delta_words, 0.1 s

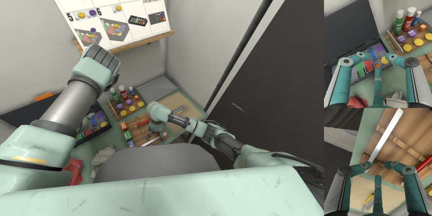R -26 670 285, 0 100 0, -50 0 86, 36, tips 0 -26 147, 22 13 147, -23 13 147. L -403 518 298, -27 65 71, 85 -20 49, 39, tips 0 28 147, 24 -14 146, -24 -14 146. Base. Head -5 55. Camera 1532, 0 82 57, 100 0 0

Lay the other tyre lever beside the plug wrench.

R left 20 down 5 near 24 tipaway 0 close 1t500500500i500500500m500500500 L right 0t500500500i500500500m501500500 B500500500
